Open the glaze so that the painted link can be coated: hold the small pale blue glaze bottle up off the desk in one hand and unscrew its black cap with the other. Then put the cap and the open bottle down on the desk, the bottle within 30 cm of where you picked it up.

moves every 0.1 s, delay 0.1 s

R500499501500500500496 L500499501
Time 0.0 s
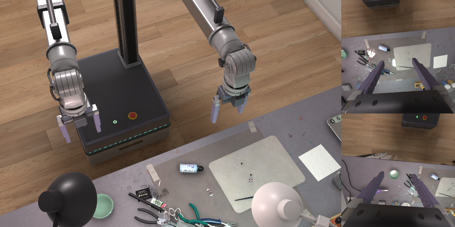C557 R440764398500600500592500540080e433701422 L546764415500600500592500540080e536701438

R503499500500505498500 L498499500500498501500
R507499499501512496492 L496499499500495503496
R516498497504527492500 L492498497501489508500
R526496495507542487494 L487497496502482512494
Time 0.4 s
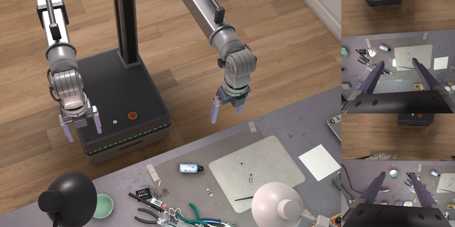C557 R442764397503600501596497529072e433701421 L545764414497600500590502544076e537701438

R533494493511553484500 L484495494503478515500
R535491493515557484496 L482493493504477516500
R535487493519557485500 L482490493506477517500
R535484493522556485496 L482488494507478517496
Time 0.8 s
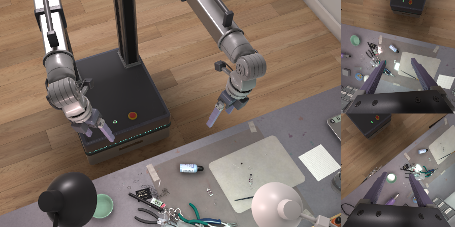C557 R455761395526596507588479457063e432701415 L539762411477597500571517568074e542701435

R535482492526554486500 L482486494508479517500
R536479493530552486496 L482485493509480516500
R536477493533550487500 L482483493510481516500
R536474493536549488495 L482481493510482517496
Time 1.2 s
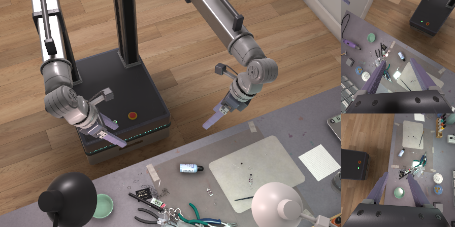C557 R469754392551585513532496405055e431701409 L532757408455589501543521588070e548701431

R536471493539545489500 L482479494511483517500
R536468493543543489496 L482477494512484516500
R536466493546540490500 L482476493514486516500
R536464493549537490496 L482474493514487516496
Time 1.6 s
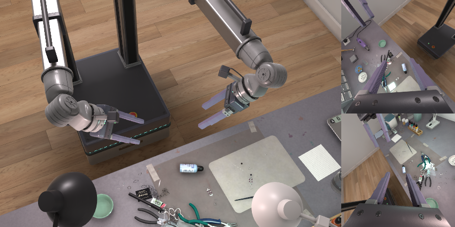C557 R484743389571568519476549416046e433701403 L525749405436577500517514597066e553701428

R530468494542529492500 L485477494512490513500
R521476496531519495500 L489483497509494509500
R511486499517510497500 L493489499505497505500
R504493500
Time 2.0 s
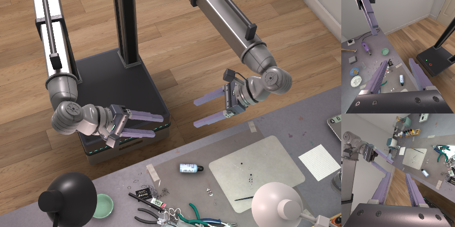C557 R495733387583551523459583463042e436701398 L520742402424565503504501600062e556701423

hold
R499498501500500500500 L500498501500500500500
hold
hold
hold
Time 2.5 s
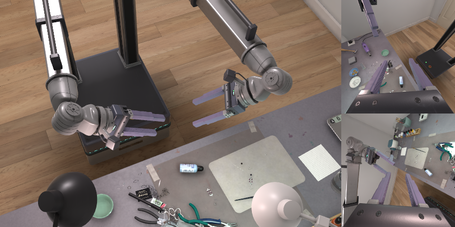C557 R495732387584550523458585467042e436701397 L519741402423564503503500600062e556701423

hold
R500498502 L499498502
hold
L499498502
R499498501500500500500
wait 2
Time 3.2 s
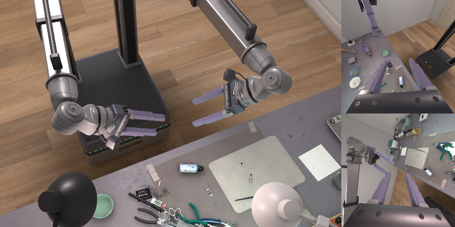C557 R495732387584550523459585467042e436701397 L519741403423564503504500600062e556701423

hold
R500501502 L500501501
R500505502e500506501 L500505501e500506500
R500509501e500511501 L500509501e500511500
R500513500e500515500 L499513501e500515501
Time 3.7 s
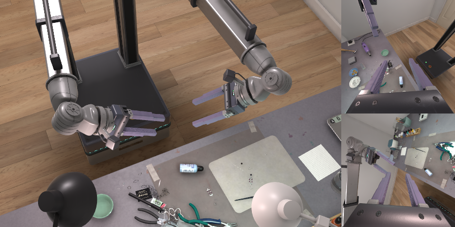C557 R495733387584550523459585467042e436702398 L519742403423564503504500600062e556702423

R499518501e500519500 L499517501e500519501
R499522501e500522501 L499522501e499522501
R499525501e501524501 L500526501e499524501
R500528501e502524501 L500528501e498524501
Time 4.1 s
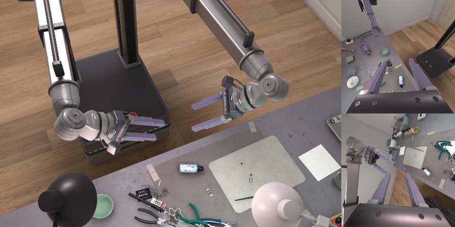C557 R495740387584550523458585467042e436709398 L519749403423564503504500600062e556709423

R500529501e502524501 L500528501e498524501
R500526501e501524501 L500526501e499524501
R500525501e500524500 L500525501e500524501
R500525501e500524501 L500525501e500524501
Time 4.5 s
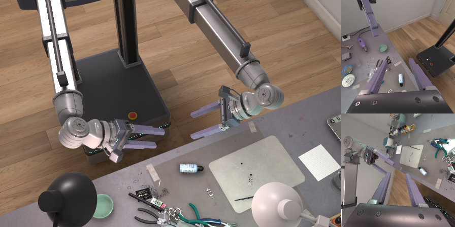C557 R495751387583551522457584467042e437719398 L519760403424565503504500600062e555719423

R500526501e501524501 L499526501500500502500e499524501
R499526501e500524501 L499526501e499524501
R499525501e500524501 L500526501e499524501
R499526502e500524501 L500526501e500524501
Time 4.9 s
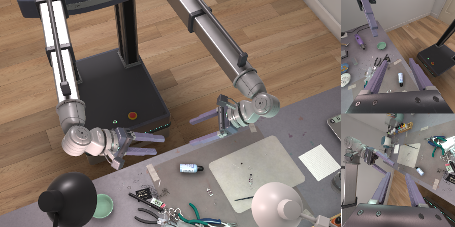C557 R495761387583551522457584467042e437729398 L519770403424565503504500600062e555729423

R500526501e500524501 L500526501e500524501
R500525501e501524501 L500526501e499524501
R500526501e501524500 L500527501e499524500
R500524501e500524501 L500525501e500524500
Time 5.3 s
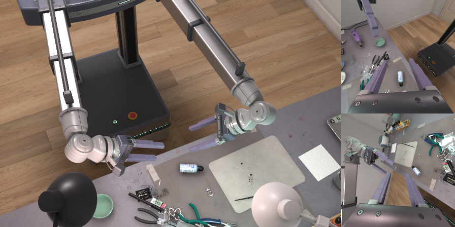C557 R495771387583551522457584467042e437739398 L519780403424565503504500600062e555739423

R500524501e500524500 L499524501e500524500
R499526501e500524500 L500526501e499524500
R499526501e500524501 L500526501e499524500
R500525501e500524500 L500526501e499524500
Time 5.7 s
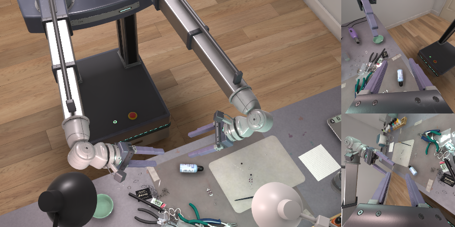C557 R495781387583551522457584467042e437749398 L519790403424565503504500600062e555749423

R500525501e500524500 L499526501e499524500
R500525501e500524500 L499525501e500524500
R500525501e500524500 L500525501e500524500
R500525501e500524500 L500526501e500524500
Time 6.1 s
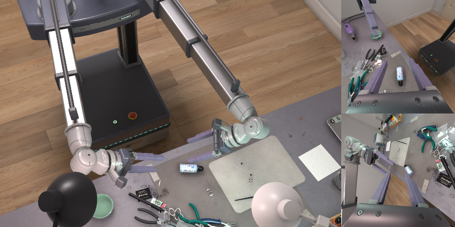C557 R495791387583551522457584467042e437759398 L519800403424565503504500600062e555759423

R499526501e500524500 L500526501e500524500
R499525501e500524500 L499526500e499524500
R499525501e500524500 L500526500e500524500
R500524500e500524500 L500524501e500524500
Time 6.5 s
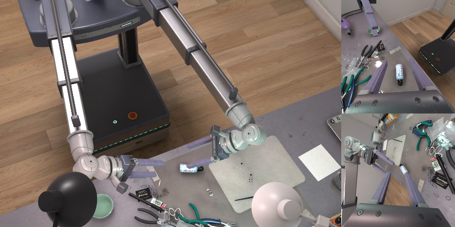C557 R495801387583551522457584467042e437769398 L519810403424565503504500600062e555769423

R500520500e499524500 L500521501e502524501
R500516501e498521500 L500516501e502521500
R499511501e499515500 L500512501e501515500
R500506501e500508500 L500506501e500508500
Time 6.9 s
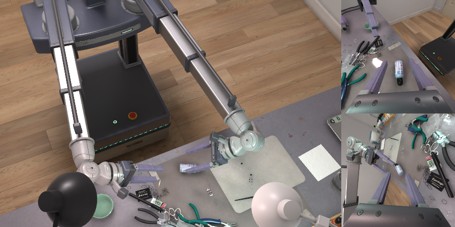C557 R495810387584550523459585467042e436778397 L519819403423564503504500600062e556778423

hold
R500499501
hold
hold
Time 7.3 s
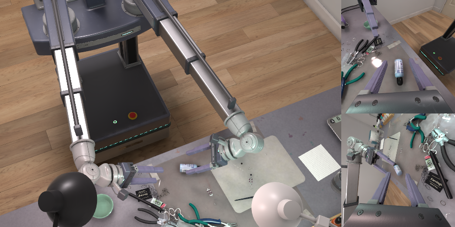C557 R495812387584549523459585467042e436780398 L519821403423564503504500600062e556780423

hold
L500504501500500497500
L500510502499500493494
L499516502499500489500
L499518501499500487500
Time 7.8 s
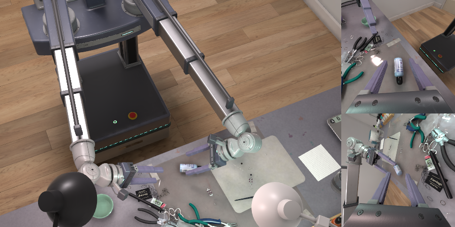C557 R495812387584550523459585467042e436780398 L519823403427568503504500600062e554780424

L500517501499500488500
L500514501499500489500
L500510501499500492494
L500506500499500494500
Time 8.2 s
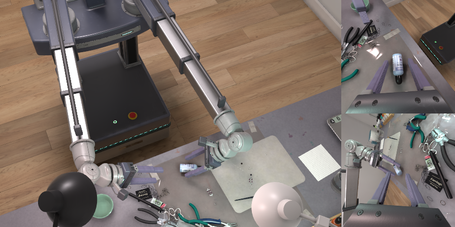C557 R495812387584550523459585467042e436780398 L519830403439579502504500600051e548780424

L500503501500500497494
L500500501
L500499501500500500494
hold
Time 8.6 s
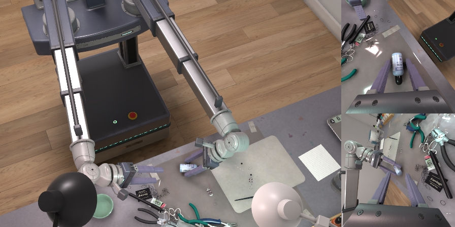C557 R495812387584550523459585467042e436780398 L519832403442581502504500600040e545780425

L500498501500500500494
hold
L499498500500500500494
hold
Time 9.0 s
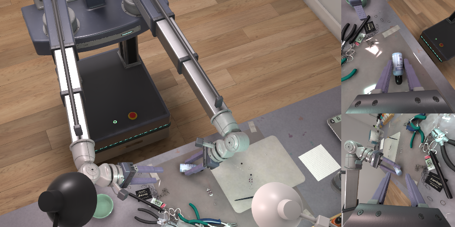C557 R495812387584550523459585467042e436780398 L519832403442581502504500600028e545780425

L499499501500500500494
L500499501
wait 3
R500496501 L500497501
R500491501e500492500 L500491501e500492501
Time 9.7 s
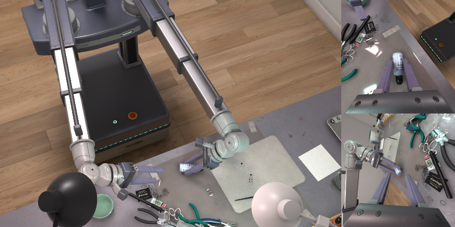C557 R495812387584550523459585467042e436780398 L519832403442581502504500600028e545780424

R500483501e500484500 L500483501e500484500
R499475501e499479500 L500475501e501479500
R499469501e498476500 L500469501e503476500
R500468500e498476499 L500468501e503476500
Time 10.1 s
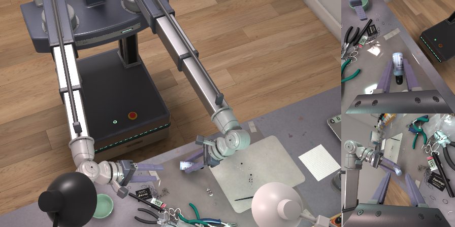C557 R495806387584549523459585467042e436775398 L519826403442581502504500600028e545775424

R500470500e499476500 L500470501e502476500
R500471501e499476500 L500470501e501476500
R500471501e499476501 L500471500e500476500
R500472501e500476500 L500472500e500476500
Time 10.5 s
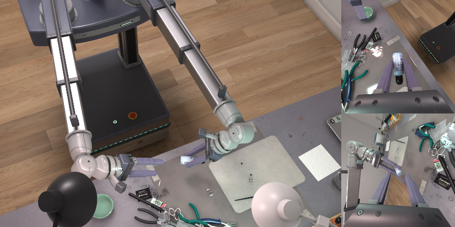C557 R495795387585548523460586468042e436765397 L519815403440580502504500600028e546765424

R500474501e500476500 L499474501e498476500
R500480501e501478501 L499479501e496478501
R500488501e501487501 L500487501e497487501
hold
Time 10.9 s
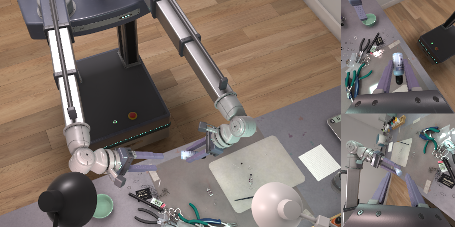C557 R495786387584549523459585467042e436755398 L519806403441581502504500600028e546755424

hold
hold
hold
R501500502 L500500501495506499500
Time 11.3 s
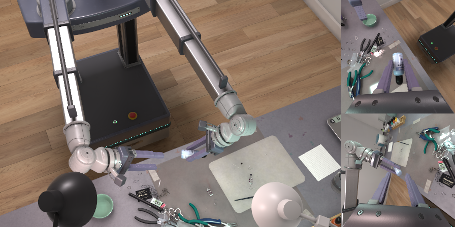C557 R495786387584550523459585467042e436754398 L519805403442581502504500600028e545754424

R504502503499499502500 L500502501489514498500
R508506505499497504500 L501506501480527495500
R511509507499496505500 L503508501473538493500
R513510508499496506500 L503509501469546492500
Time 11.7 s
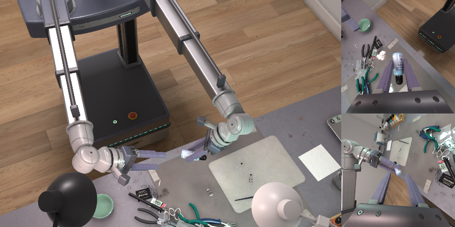C557 R497788388581553524456583465042e438754398 L520807403446584501529517594028e544754425

R514510508499496506500 L504509501470549491500
R514511508499495507500 L503509501471551490500
R514511508498495507500 L504508501473551490500
R513510508498496506500 L504507501475551490500
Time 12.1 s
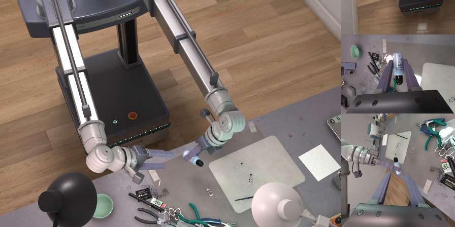C557 R503792391575560528452578461042e447754398 L521811403458591498582539543028e539754427

R513509508498496506500 L504506501476552489500
R513509507499496506500 L503505500478553488500
R513509507499495507500 L503505500479554488500
R513509508498495506500 L503504500482554488500
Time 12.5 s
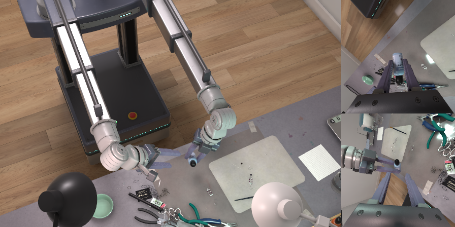C557 R508796394568567531447573456042e455754399 L523814403471595494591526467028e533754430

R512509507498496506497 L503503501484552488500
R509506506498497505500 L502501501488541490500
R506503504499498503500 L501500501492527493500
R502501502499499501497 L500499501496513497500
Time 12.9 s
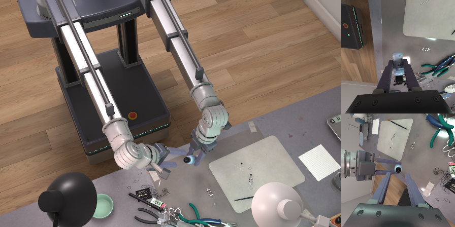C557 R512800397561573532445568452039e464754399 L524816403481598491555503416028e528754432

hold
R500498501500500500500
L500499501500500500500
hold
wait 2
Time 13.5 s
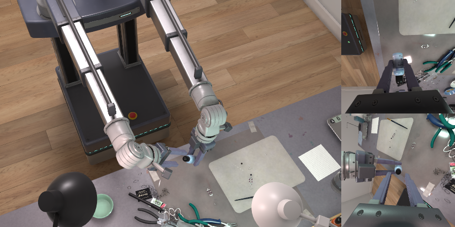C557 R513800397560573532445567451039e465754400 L524816403482598491548500412028e527754433

R502500502499500501500 L500498500499500501500
R505502503 L501497500499500502500
R508504505498499503500 L501497501498500503500
R510505506497498504497 L501496501498500504500
R511506507496498504500 L500495501497500505500
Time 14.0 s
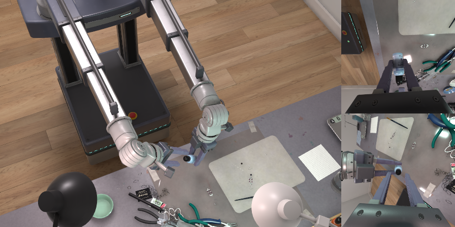C557 R515801398559575532443566450039e467754401 L524816403480597489548500412028e528754433

R511506507496498504500 L501495501497500505500
R509505506496498503500 L501495501498500504500
R507503504497499503464 L500496501498500503500
R503501502
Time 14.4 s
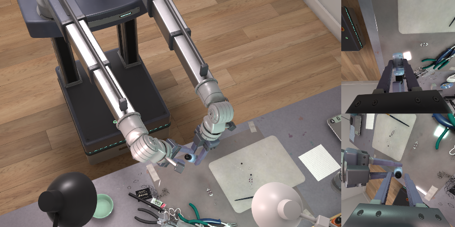C557 R519804400554579529442560445036e474754404 L525814403474595486548500412028e532754436

hold
hold
R500499501499498499500
R500499501494492497500
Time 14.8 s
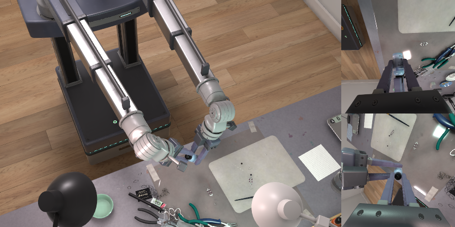C557 R520805401553580528441558444019e475754405 L525814403473595485548500412028e532754436

R500499501488483494500
R500499501480470490500
R500499501473458486500
R500499501468451484500
